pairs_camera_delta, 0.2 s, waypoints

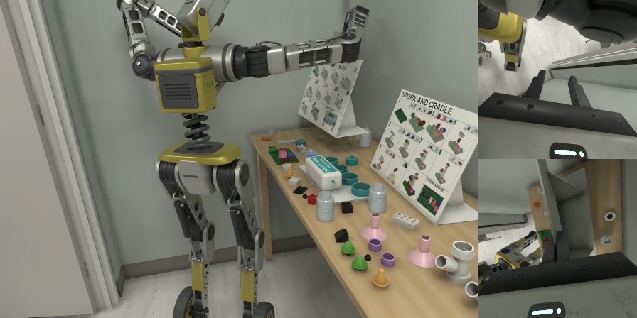R 407 -406 1499, -30 75 58, 95 18 26, 3. L -280 -315 1448, -46 89 0, -85 -44 27, 46. Base. Camera 552, -9 -93 -36

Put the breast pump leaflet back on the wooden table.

R: position x=+10 y=+77 z=+33 rotation rx=+0.1 ry=+0.6 rz=+0.1 grip=-2 | L: position x=+0 y=+0 z=-1 | base forward=+0 left=+0 turn_left=+0.0
